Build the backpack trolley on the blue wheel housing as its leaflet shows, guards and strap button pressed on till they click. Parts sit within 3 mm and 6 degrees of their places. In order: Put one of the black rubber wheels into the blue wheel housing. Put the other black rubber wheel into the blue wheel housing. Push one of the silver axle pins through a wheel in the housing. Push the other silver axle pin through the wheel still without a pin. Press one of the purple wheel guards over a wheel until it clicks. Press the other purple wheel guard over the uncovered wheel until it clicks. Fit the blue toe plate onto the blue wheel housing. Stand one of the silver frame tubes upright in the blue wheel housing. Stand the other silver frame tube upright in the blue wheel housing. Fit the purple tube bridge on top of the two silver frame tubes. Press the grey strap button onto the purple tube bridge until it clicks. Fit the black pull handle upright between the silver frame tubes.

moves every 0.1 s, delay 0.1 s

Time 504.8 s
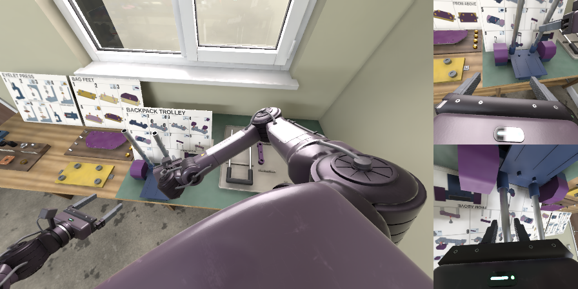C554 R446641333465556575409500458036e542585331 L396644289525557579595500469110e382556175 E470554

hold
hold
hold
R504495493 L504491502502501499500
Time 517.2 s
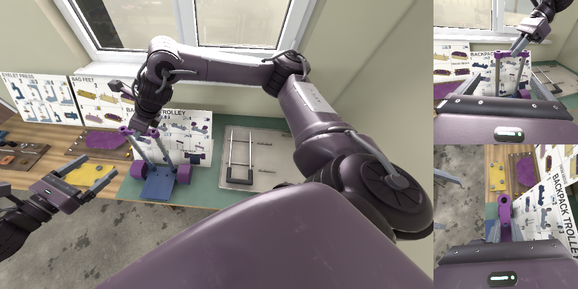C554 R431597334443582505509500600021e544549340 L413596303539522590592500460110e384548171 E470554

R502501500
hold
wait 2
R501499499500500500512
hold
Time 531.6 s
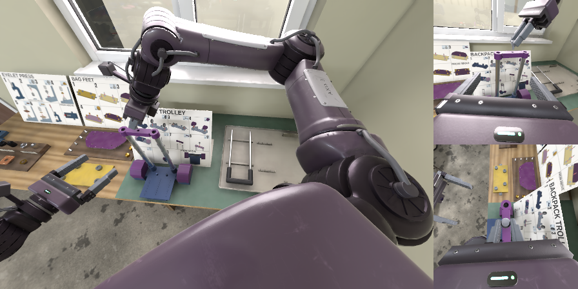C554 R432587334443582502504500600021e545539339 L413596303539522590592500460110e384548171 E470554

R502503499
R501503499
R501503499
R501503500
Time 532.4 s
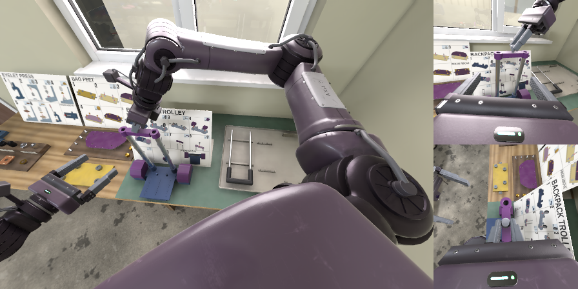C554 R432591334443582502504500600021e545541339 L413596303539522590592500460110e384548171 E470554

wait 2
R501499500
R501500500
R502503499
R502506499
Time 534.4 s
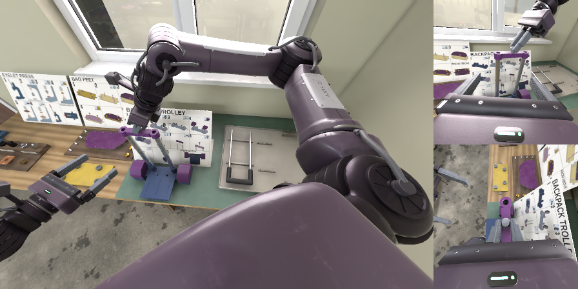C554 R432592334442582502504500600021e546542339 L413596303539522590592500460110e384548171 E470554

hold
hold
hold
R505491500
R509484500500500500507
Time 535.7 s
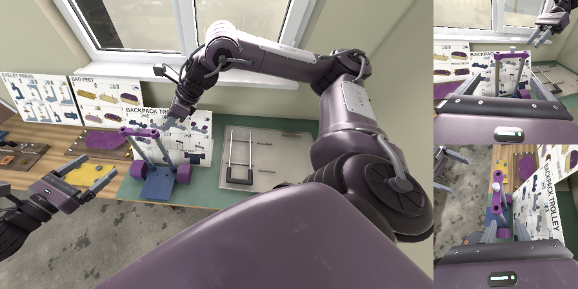C554 R460591339438578497500504600041e576547333 L413596303539522590592500460110e384548171 E470554

R544535508500500502500
R543538507
R541541506500501501500
R539543505501502501500
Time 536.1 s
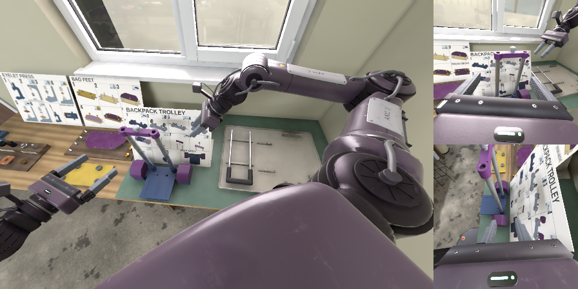C554 R479607343436576496499504600041e595552322 L413596303539522590592500460110e384548171 E470554

R537545502502503500500
R536545499502503499500
R535545495502503498500
R535545491503503498500
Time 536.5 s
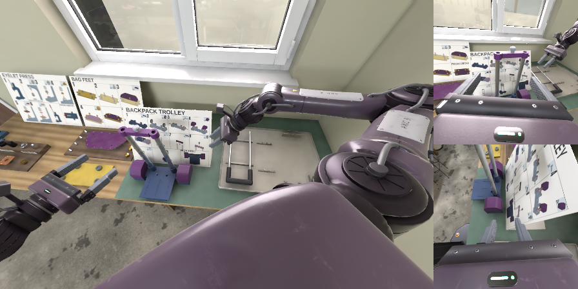C554 R496627344435576500503502600041e605553311 L413596303539522590592500460110e384548171 E470554

R536543486503503498500
R536540481503503497500
R537536475503503497500
R538532471502502497500
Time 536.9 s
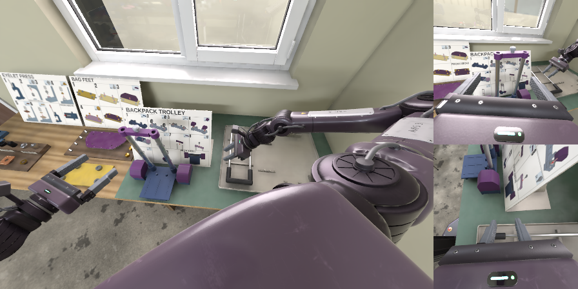C554 R511646339438579506507498600041e611552303 L413596303539522590592500460110e383548171 E470554

R538530468502502497500e510493483
R536528467502502498500e509495484
R530522473502502498500e504495490
R523517480
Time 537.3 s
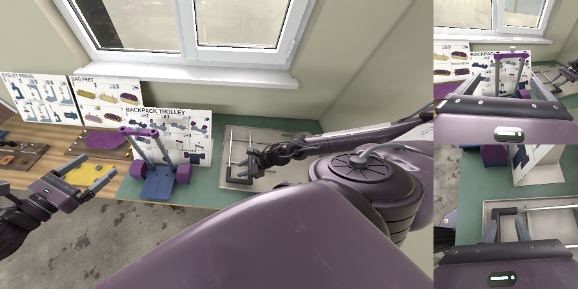C554 R528660325442581511510494599041e615548296 L413596304539522590592500460110e383548172 E470554

R512511489500501499500
hold
R499500499
hold
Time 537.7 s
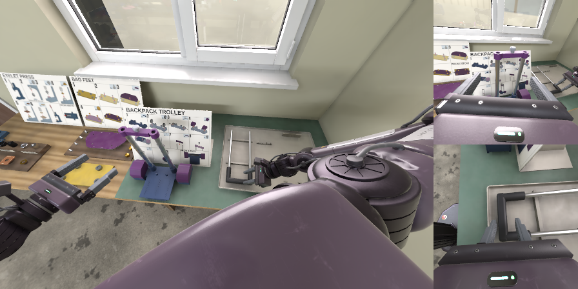C554 R534665321443581512512493599041e615547295 L413596304539522590592500460110e383548172 E470554

hold
hold
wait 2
R499500499
hold
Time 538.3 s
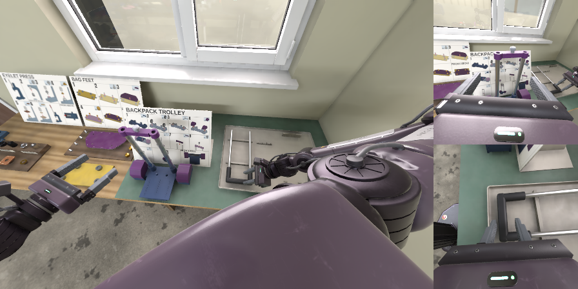C554 R534665320443582512512493599041e615547295 L413596304539522590592500460110e383548172 E470554

hold
hold
R497501498501500500500
R494504497
R491508498
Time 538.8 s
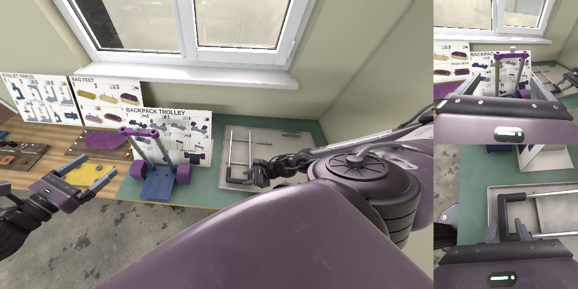C554 R532666320443581513512493599041e615548296 L413596304539522590592500460110e383548172 E470554

R490512500
R490514502
R491513502
R493511501
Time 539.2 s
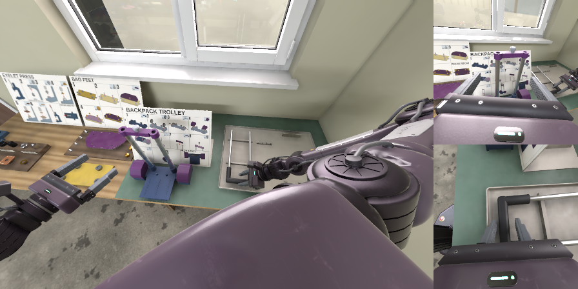C554 R528671320443581513512493599041e612553302 L413596304539522590592500461110e383548172 E470554

R495508500
hold
R499500499
R500499499500500499460
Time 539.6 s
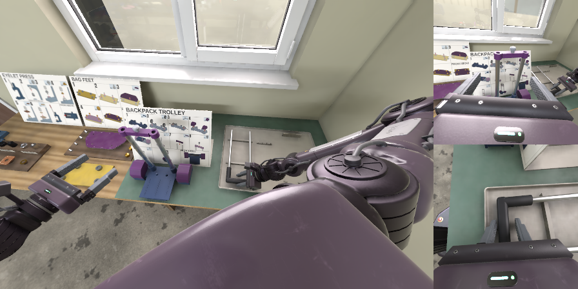C554 R526674321443581513512493599041e609556305 L413596304539522590592500460110e383548172 E470554

hold
hold
hold
hold
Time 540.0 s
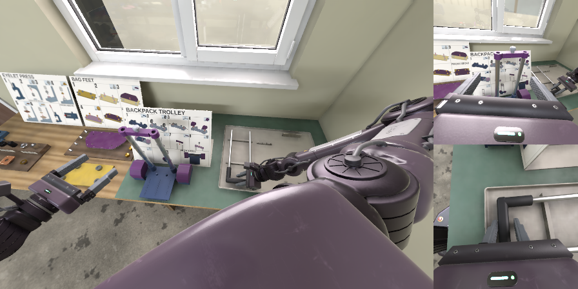C554 R526674321444582513512493599028e609556305 L413596304539522590592500460110e383548172 E470554

hold
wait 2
R500492499
R500483500
R497471502500500502500
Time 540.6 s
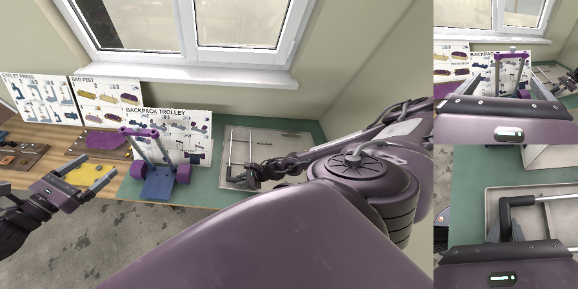C554 R526673320444582512512493599025e610555304 L413596304539522590592500460110e383548171 E470554

R493461503499500504500
R488451507497501506500
R483445510496502507500
R480442510495502508500e508490478
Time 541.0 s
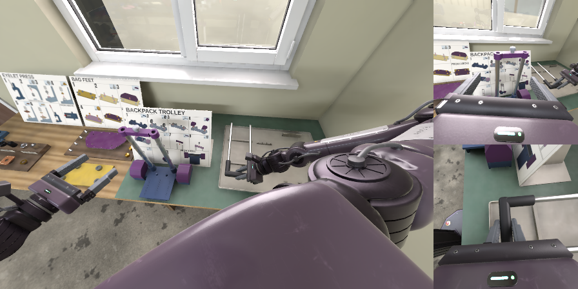C554 R523657323440579510513497599025e614548296 L413596304539522590592500460110e383548172 E470554

R479442510494501508500e507496481
R479442510494501508500e505499486
R479442508493501508500e503502491
R478442507492501508500
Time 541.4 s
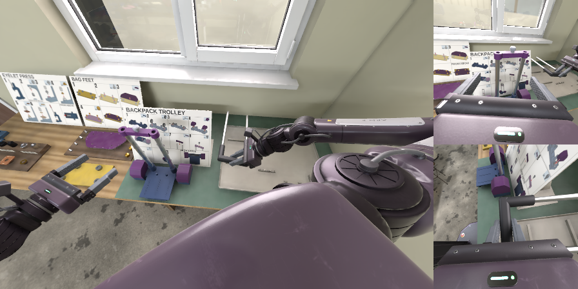C554 R514631327431573505515508598025e618545288 L413596304539522590592500460110e383548172 E470554

R478443507492502508500
R477443507492501508500
R477443506491501508500
R475443506491501507500
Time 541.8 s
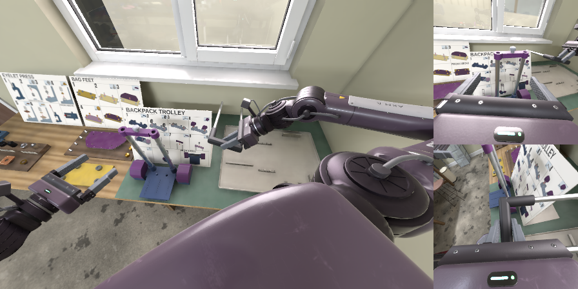C554 R504606331424564497516523596025e618546288 L413596304539522590592500460110e383548172 E470554

R474443505490501507500
R473444505489500507500
R473444504488500507500
R472445504488500506500
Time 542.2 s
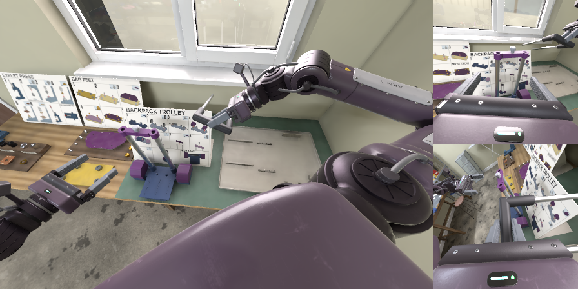C554 R493581333417555488514541590025e614548298 L413596304539522590592500460110e383548172 E470554

R471446504487499506500
R469446503486498506500
R467447502485498505500e470494535
R466448502484497504500
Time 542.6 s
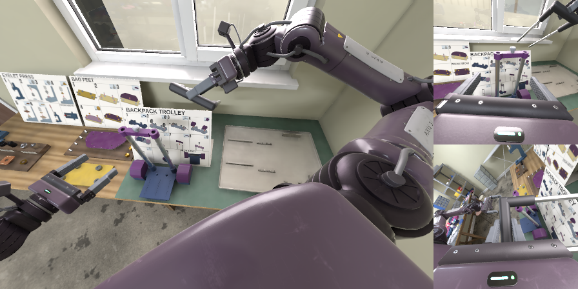C554 R480558335414544476508560579025e604549313 L413596303538522590592500461110e384548171 E470554

R465449502484496504500
R464451501482495503500
R462452500481494502500
R460454499480493501500
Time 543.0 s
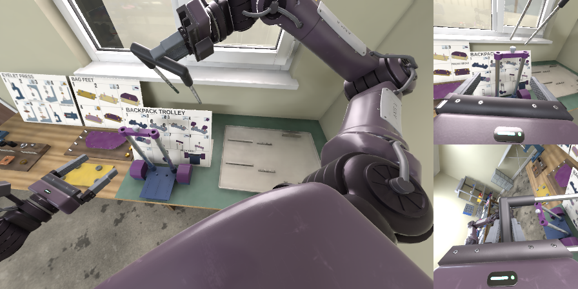C554 R464535337414531460501580560025e587545327 L413596303538522590592500461110e384548171 E470554

R459456498479492500500
R459460496478490498500
R460464494478488497500
R462471491478487496500
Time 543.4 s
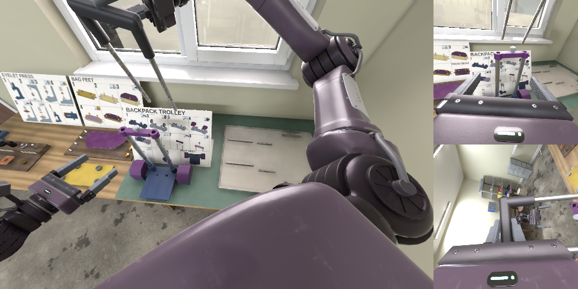C554 R446516336421516440496595531025e563540337 L413596303538522590592500461110e384548171 E470554

R466479490480487495500
R479495493487491497500
R492507497494496499500
R501508500
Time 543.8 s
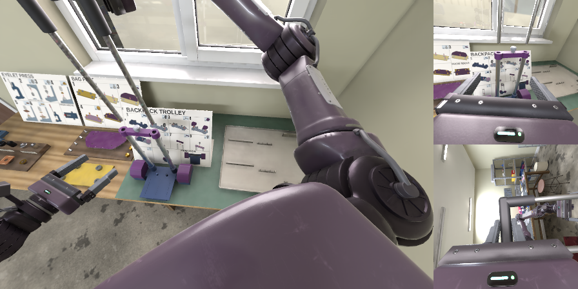C554 R431508333435502424500600503025e541537338 L413596303539522590592500461110e385548171 E470554

R504504500
R503501499
R501501498
R500501498
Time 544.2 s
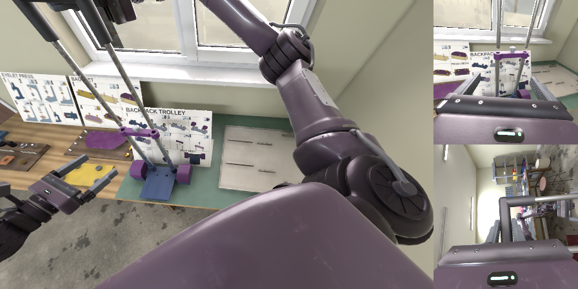C554 R431511333435501424500600501025e539539338 L413596303539522590592500460110e384548171 E470554

R501501499
hold
hold
L502499499
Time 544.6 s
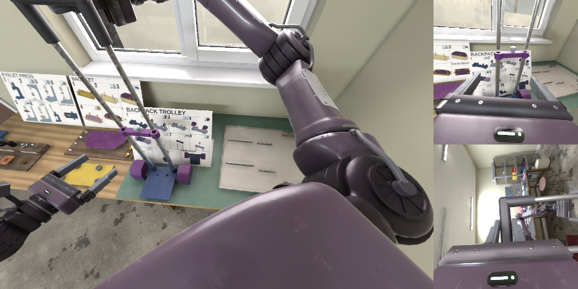C554 R430512333435501424500600501025e540539338 L413596303539522590592500460110e384548171 E470554

hold
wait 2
R503499499
R504499499
R504499499
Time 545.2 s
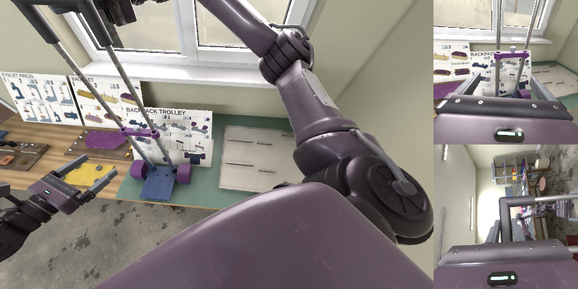C554 R430512333435501424500600501025e540539338 L413596303539522590592500460110e384548171 E470554

hold
hold
hold
R502500498
R501502497
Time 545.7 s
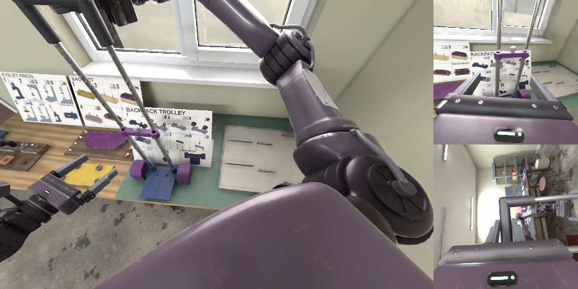C554 R431512333435501424500600501025e540539338 L413596303539522590592500460110e384548171 E470554

R501503497
R502503497500499501500
R502503498
R502503498
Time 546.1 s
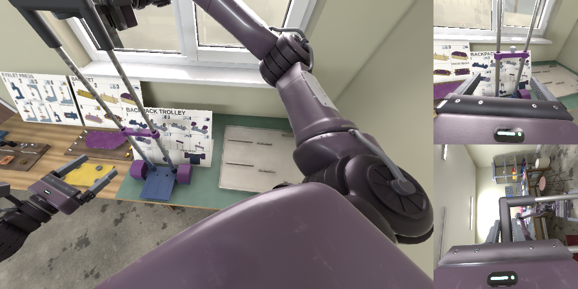C554 R431514332436500423500600501025e540540339 L413596303539522590592500460110e384548171 E470554

R502503498
R502504499
R502504499
R502504499
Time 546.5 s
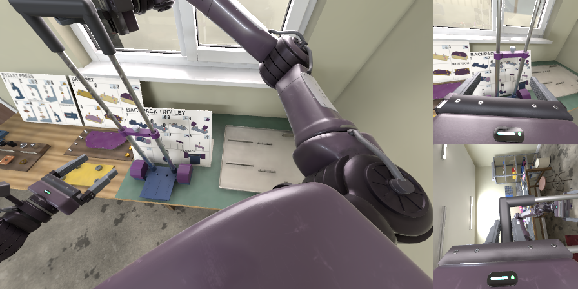C554 R430516332436500423499600501025e541542339 L413596303539522590592500460110e384548171 E470554

R502504499
R502504499
R502502499
hold
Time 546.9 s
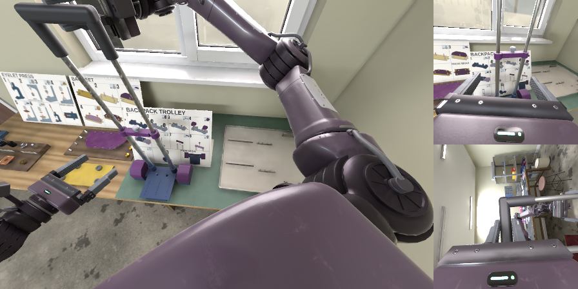C554 R430518332436500423500600501025e541543339 L413596303539522590592500460110e384548171 E470554

hold
R503506499499500500500
R503515500
R502522501
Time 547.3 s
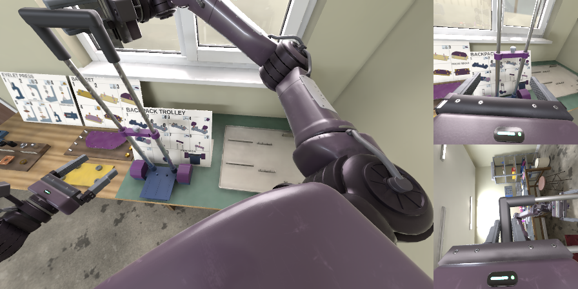C554 R431520332436500423500600500025e542544339 L413596303539522590592500460110e384547171 E470554

R502526501
R502529501499500500500
R502529501
R502532500
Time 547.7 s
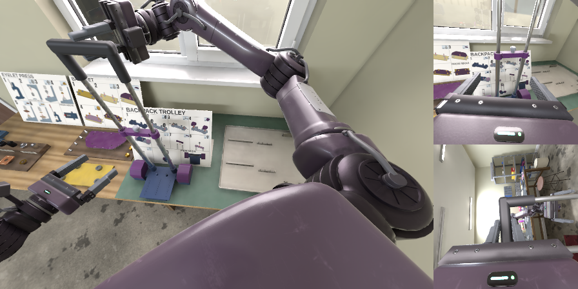C554 R431532333436499423500600500025e544550339 L413596303539522590592500460110e384548171 E470554

R502535499
R502537499
R502537499
R502537499
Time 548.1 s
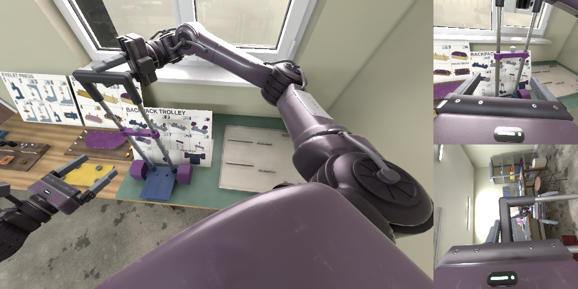C554 R431548333436499423500600500025e545556339 L413596303539522590592500460110e384547171 E470554

R502537499
R502537499
R502535499
R502531499
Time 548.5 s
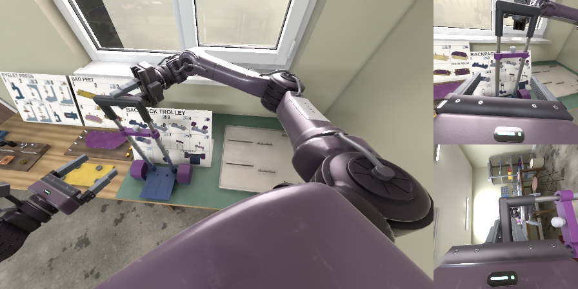C554 R431565333436499423500600500025e546561339 L413596303539522590592500460110e384547171 E470554

R502524499
R502516499
R501509499
R501506499
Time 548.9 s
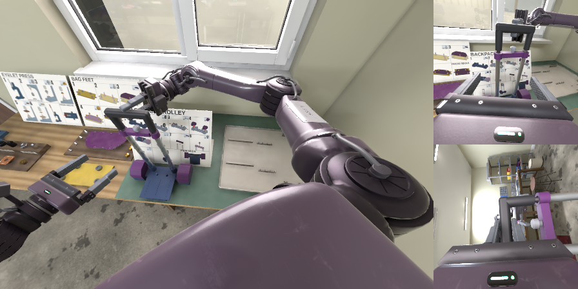C554 R431575333436499423500600500025e546565338 L413596303539522590592500460110e384547171 E470554

R502505499
hold
R502500499
hold
hold
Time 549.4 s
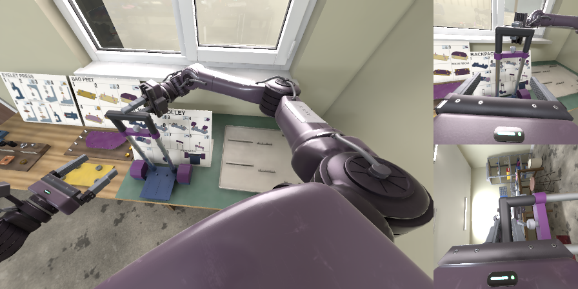C554 R431577333436500423500600500025e545565338 L413596303539522590592500460110e384548171 E470554

R502499500
hold
R502499499
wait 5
R502499500500500500517
hold
hold
hold
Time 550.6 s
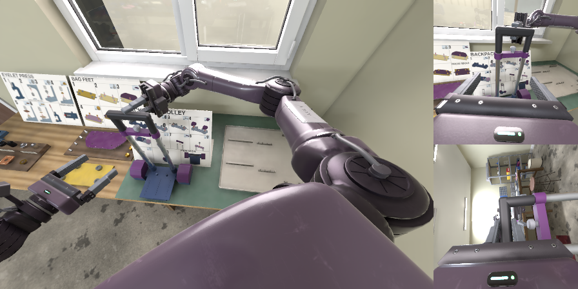C554 R431577333436500423500600500025e546565338 L413596303539522590592500460110e384548171 E470554

hold
hold
hold
hold
R506500505
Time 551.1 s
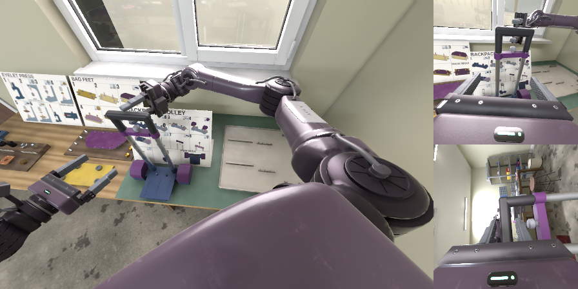C554 R431577333436500423500600500042e546565338 L413596303539522590592500460110e384548171 E470554

R512501511
R518500518
R523499522
R530498520
